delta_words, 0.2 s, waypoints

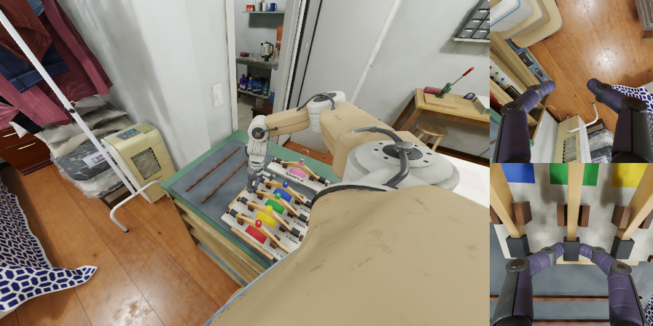R 43 592 465, -2 100 -1, -59 -2 -81, 14, tips 0 -15 144, 0 15 145. L -434 422 -31, 0 100 -1, -91 0 -42, 41, tips 0 29 146, 0 -29 146. Base. Head -48 43. Camera 649, 0 68 73, 100 0 0

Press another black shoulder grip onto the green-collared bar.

R down 4 tipright 1 close 13t500529483i500457471 L right 0 tipaway 0i500499500 B500500500
